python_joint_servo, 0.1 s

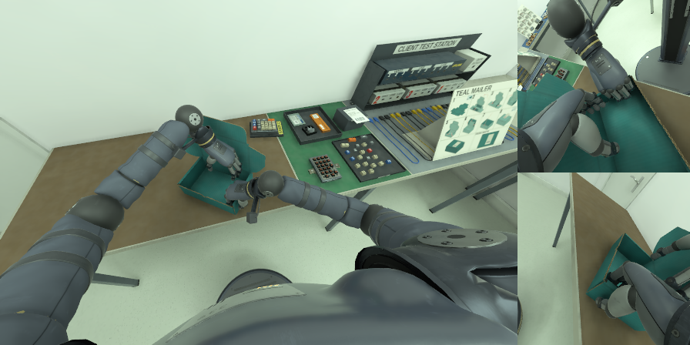R joints 24 30 -54 117 35 -64 5, 410 -12 833, 3 5 -100, 55 83 6, 5, tips 14 36 124, 21 55 125, 5 55 123, -13 59 121, -27 55 109. L joints 58 14 -57 77 78 -94 -67, 514 14 914, 10 16 -98, 50 84 19, 74, tips 15 -2 124, 21 -91 126, 4 -92 125, -13 -91 121, -27 -92 108. Torso joints 724. Base. Head -15 54. Camera 120 -19 1426, 57 -15 -81, -26 -97 0
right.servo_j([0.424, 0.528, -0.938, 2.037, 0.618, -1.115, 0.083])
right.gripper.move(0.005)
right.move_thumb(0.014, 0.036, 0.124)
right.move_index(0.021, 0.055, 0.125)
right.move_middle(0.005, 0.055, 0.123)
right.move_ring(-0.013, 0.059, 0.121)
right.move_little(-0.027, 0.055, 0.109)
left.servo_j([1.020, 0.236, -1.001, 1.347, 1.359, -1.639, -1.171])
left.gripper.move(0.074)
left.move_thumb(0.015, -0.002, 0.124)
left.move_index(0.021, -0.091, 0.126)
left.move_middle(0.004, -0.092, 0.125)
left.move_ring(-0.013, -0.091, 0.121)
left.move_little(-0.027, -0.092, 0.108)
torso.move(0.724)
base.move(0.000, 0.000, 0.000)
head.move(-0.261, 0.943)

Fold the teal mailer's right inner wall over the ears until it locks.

right.servo_j([0.424, 0.526, -0.940, 2.030, 0.617, -1.113, 0.080])
right.gripper.move(0.000)
right.move_thumb(0.016, 0.049, 0.120)
right.move_index(0.021, 0.045, 0.121)
right.move_middle(0.005, 0.052, 0.122)
right.move_ring(-0.013, 0.058, 0.121)
left.servo_j([1.023, 0.160, -1.043, 1.368, 1.323, -1.642, -1.125])
left.gripper.move(0.075)
left.move_little(-0.027, -0.092, 0.109)
